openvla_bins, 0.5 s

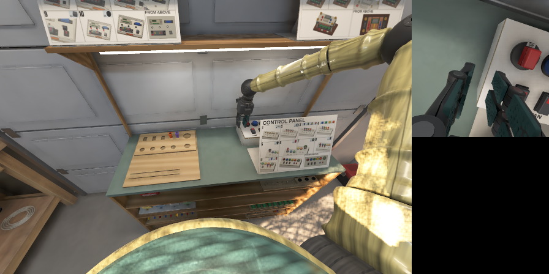R 225 -87 867, 0 72 69, 99 -7 7, 28. Base. Head -10 44. Camera 1520, 0 -72 -69

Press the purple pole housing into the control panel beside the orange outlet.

30 131 132 128 128 128 65 128 128 128 128 128
